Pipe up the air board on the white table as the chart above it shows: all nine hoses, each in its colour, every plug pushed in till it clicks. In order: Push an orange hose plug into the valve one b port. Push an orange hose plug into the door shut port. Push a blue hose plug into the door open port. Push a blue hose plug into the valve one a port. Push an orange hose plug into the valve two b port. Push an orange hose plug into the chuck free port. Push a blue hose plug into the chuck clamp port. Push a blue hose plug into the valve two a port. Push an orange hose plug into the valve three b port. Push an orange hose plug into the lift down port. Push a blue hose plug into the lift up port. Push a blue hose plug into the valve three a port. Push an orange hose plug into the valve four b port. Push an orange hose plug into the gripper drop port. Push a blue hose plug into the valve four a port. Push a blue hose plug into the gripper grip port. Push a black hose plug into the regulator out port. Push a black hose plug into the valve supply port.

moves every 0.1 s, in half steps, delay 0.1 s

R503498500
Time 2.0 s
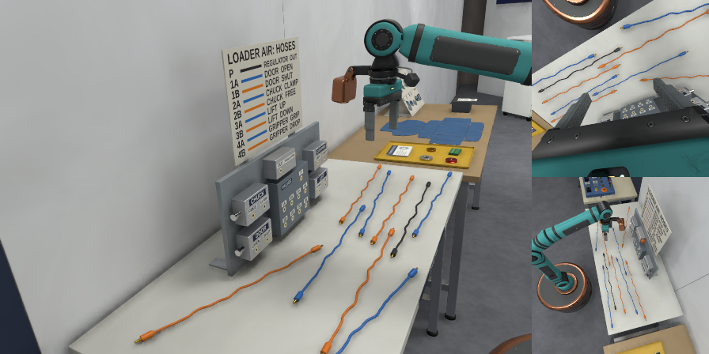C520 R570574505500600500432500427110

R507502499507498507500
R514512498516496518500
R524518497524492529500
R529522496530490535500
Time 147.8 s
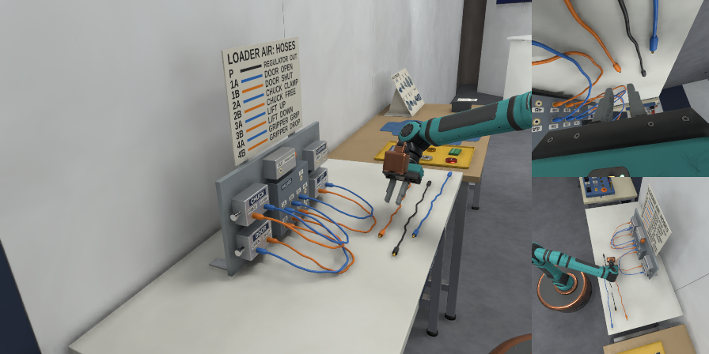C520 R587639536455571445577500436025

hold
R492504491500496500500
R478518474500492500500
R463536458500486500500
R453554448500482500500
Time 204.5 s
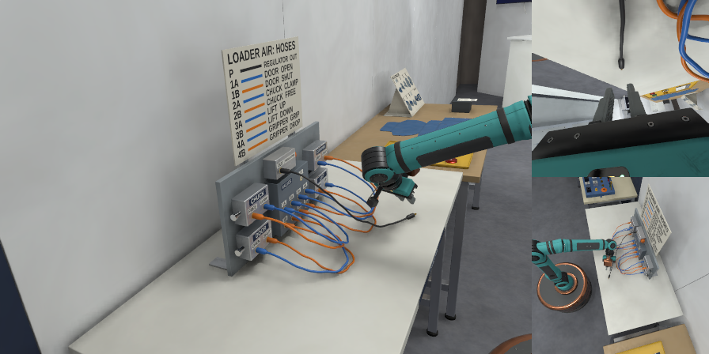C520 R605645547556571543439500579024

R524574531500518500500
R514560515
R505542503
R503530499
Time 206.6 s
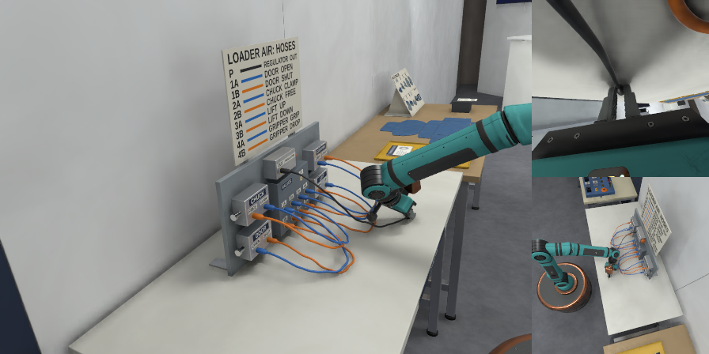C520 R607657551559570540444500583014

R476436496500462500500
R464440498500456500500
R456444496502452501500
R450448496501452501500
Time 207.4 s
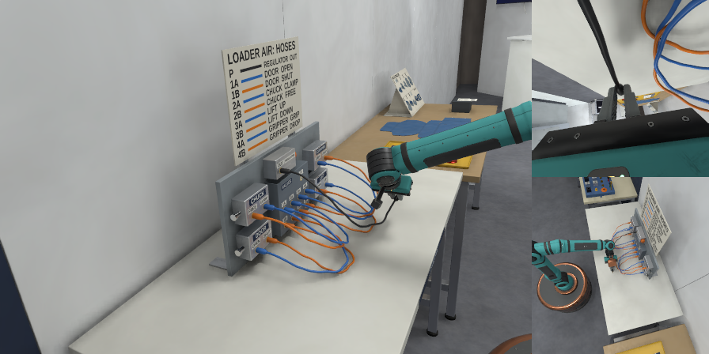C520 R593639550532571563411500545014

R438466494501452502500
R436468494501452502500
R436470494500452500500
R435472494500452500500
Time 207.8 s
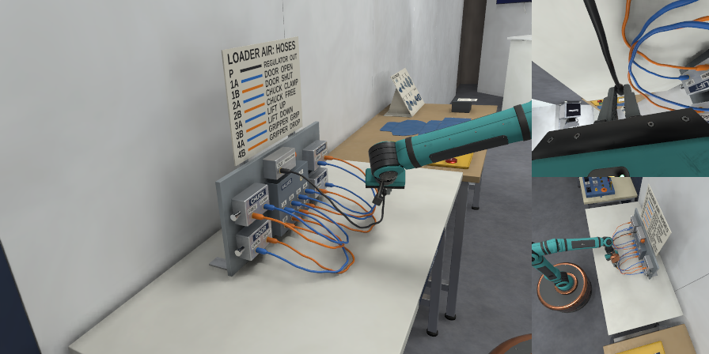C520 R580633549511571570401501515014

R435474496500452502500
R433474495500452502500
R434476496500452502500
R434478496500452502500
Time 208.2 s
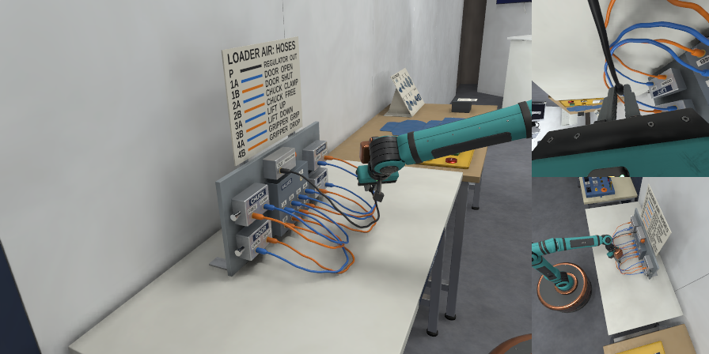C520 R570629548493571571401501490014

R434478497500452502500
R433478498500452502500
R432480499499452502500
R432482499499450502500
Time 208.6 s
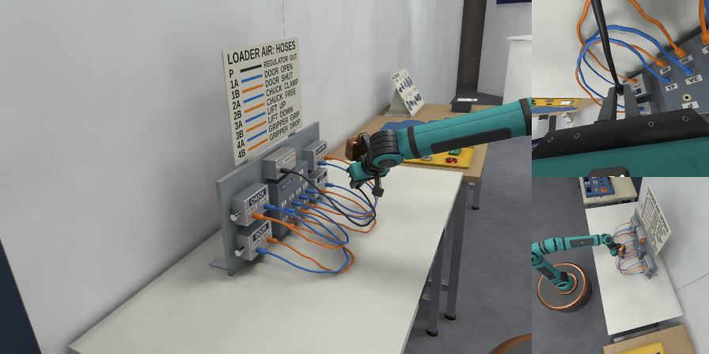C520 R558626548474571566407501462014

R432482500499450502500
R433482502499452502500
R432484506499452502500
R431484508499452502500
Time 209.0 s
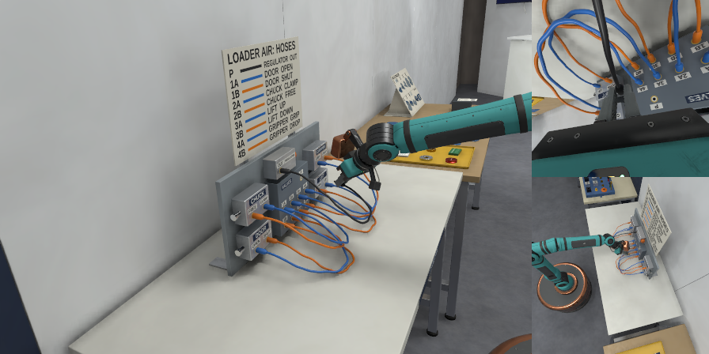C520 R546623548456571555422501437014

R433484511499452502500
R436486515499454501500
R438490520498460501500
R448492521500472503500
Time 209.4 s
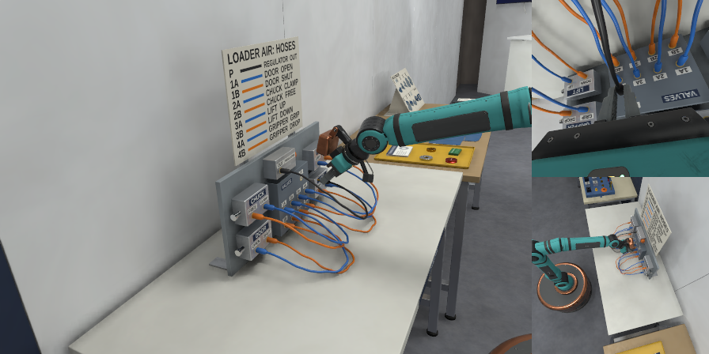C520 R534621549443571540443500418014

R462496518
R478496511
hold
hold
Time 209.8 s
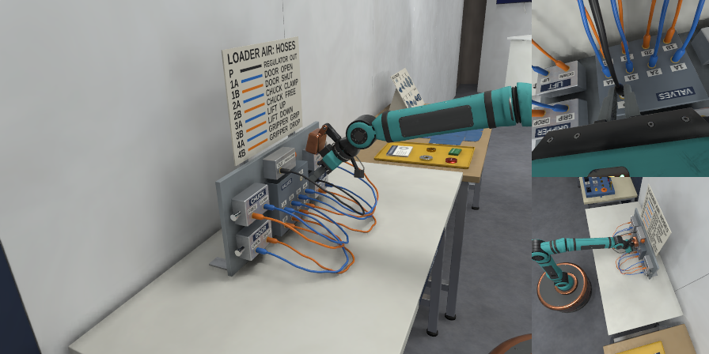C520 R528621552439571535450500413014

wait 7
R500496500
R495496503501500502500
R491496505502498503500
R491498508
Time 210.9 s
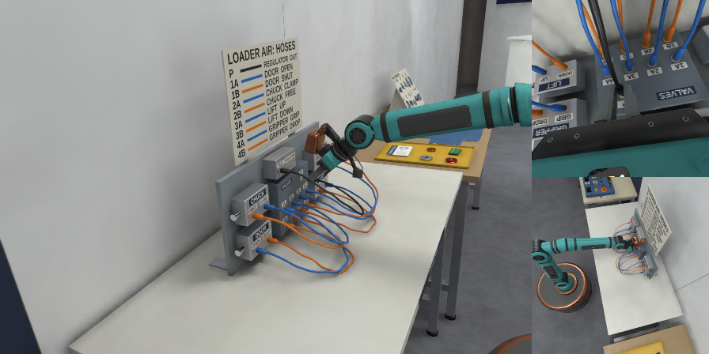C520 R527621553438570535450500413014

R491496508
R491496508
R490498506
R490498506
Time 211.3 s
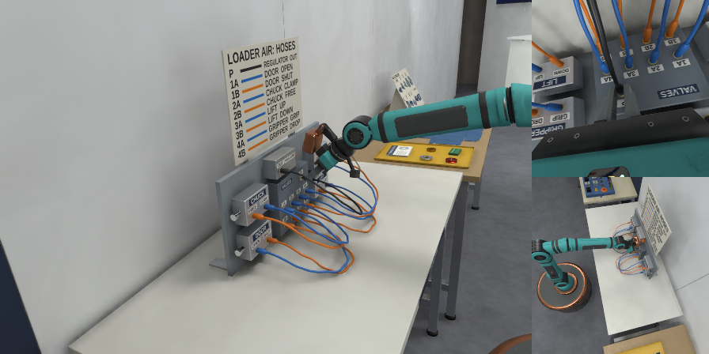C520 R525620554437570535451500413014

R488498507
R486498508
R486498508
R484498509
